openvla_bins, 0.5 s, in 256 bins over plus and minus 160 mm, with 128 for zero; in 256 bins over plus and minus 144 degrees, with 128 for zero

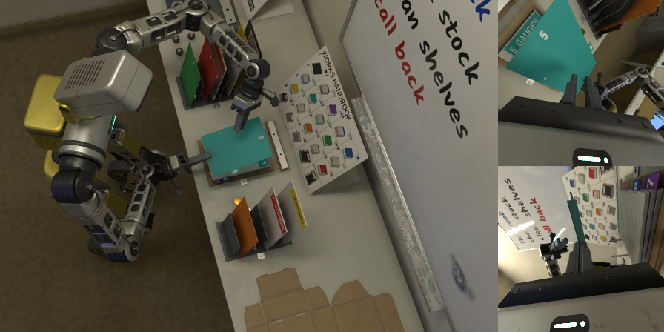R -138 -34 1930, 95 -32 -4, 12 24 96, 0. L -32 -126 1862, -28 81 52, -52 33 -79, 15. Base. Camera 1916, 6 -34 -94

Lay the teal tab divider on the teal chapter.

131 138 148 123 119 132 0 124 172 168 138 126 132 35 128 128 128
